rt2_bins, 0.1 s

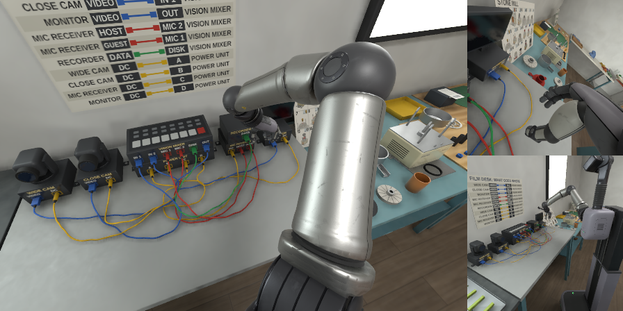R 372 -519 195, 11 -9 -99, -64 -77 0, 44, tips 12 11 105, 20 68 105, 5 68 105, -8 34 55. Base. Head -49 45. Camera 104 -64 641, 46 -53 -71, -75 -66 0

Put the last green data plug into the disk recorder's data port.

1 128 128 128 128 128 128 114 128 128 128 128 128 128 128 128 128 128 128 128 128 128 128 128 128
